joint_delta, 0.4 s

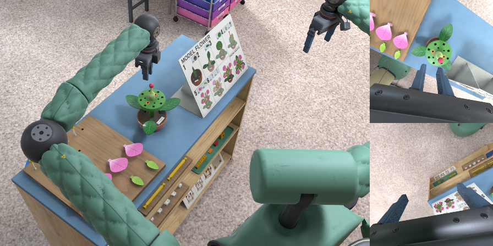R joints 37 102 -12 112 -70 110 -160, 493 -651 428, 0 0 -100, 0 100 0, 110. L joints 103 16 -88 86 101 -96 -76, 799 -102 322, 1 1 -100, 56 -83 0, 24. Torso joints 616. Camera -77 450 1293, 48 -42 -77, -60 -80 5

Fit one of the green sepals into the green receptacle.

R499499501498499501499500 L502606502647484495504500
